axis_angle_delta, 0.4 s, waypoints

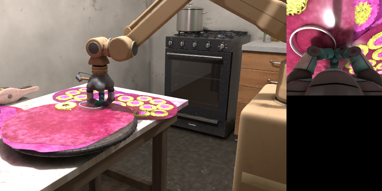R 693 147 756, 0 0 -100, -35 -94 0, 4, tips 0 -12 110, 11 6 110, -11 6 111. Camera -2 901 1095, 53 -80 -29, -83 -55 0

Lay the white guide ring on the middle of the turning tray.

position: 0.0 0.0 0.3; gripper: 0.0; thumb: 0.0 0.1 -0.1; index: -0.2 -0.1 -0.2; middle: 0.1 -0.1 -0.1
